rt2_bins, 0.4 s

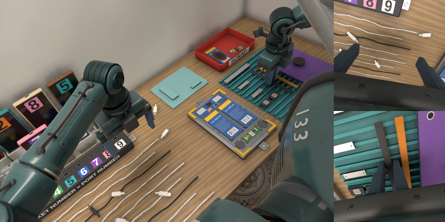R 390 -344 20, 0 0 -100, 0 -100 0, 16. L 459 144 128, 0 0 -100, 0 -100 0, 110. Base. Camera 64 247 655, 57 -32 -76, -63 -76 -16

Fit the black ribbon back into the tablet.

0 128 128 133 128 128 128 238 128 128 128 128 128 128 0 128 128 128
